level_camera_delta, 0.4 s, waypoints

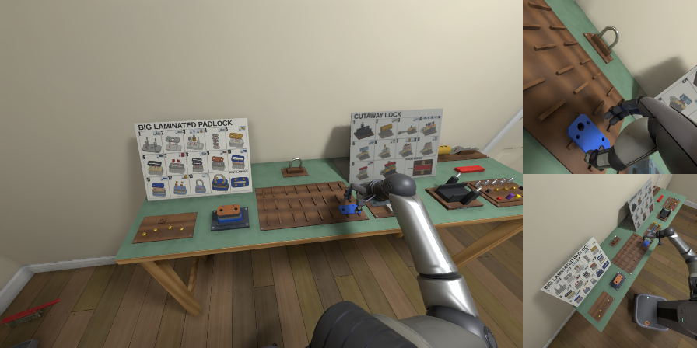R 328 495 425, -1 100 0, -11 0 99, 49, tips 13 8 105, 20 70 105, 6 70 105, -8 33 56. Base. Head -32 40. Camera 543, 0 64 77, 100 0 0

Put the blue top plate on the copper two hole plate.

R509527501500501500500t500500500i500500500m500501500r500500500 B500500500 E501500
